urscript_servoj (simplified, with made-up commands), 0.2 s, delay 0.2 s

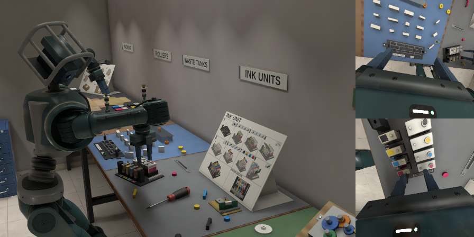R joints 101 30 -106 119 -87 77 -20, 359 -78 92, 0 -1 -100, 96 30 0, 45. L joints -1 84 47 121 108 -111 35, 316 387 319, 33 -16 -93, -2 -99 16, 110. Torso joints 370. Base. Camera -112 -1585 703, 38 89 -27, 92 -40 -4
right: servoj([1.7624, 0.5197, -1.8552, 2.0740, -1.5184, 1.3363, -0.3456])
right: rq_move(152)
left: servoj([-0.0191, 1.4745, 0.8246, 2.1167, 1.8907, -1.9322, 0.6166])
left: rq_move(0)
set_torso([0.370])
set_base([0.000, 0.000, 0.0000])

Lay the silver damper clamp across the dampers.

right: servoj([1.7293, 0.3884, -1.8382, 1.6736, -1.4442, 1.3520, -0.4728])
right: rq_move(219)
left: servoj([-0.0188, 1.4763, 0.8245, 2.1158, 1.8920, -1.9318, 0.6168])
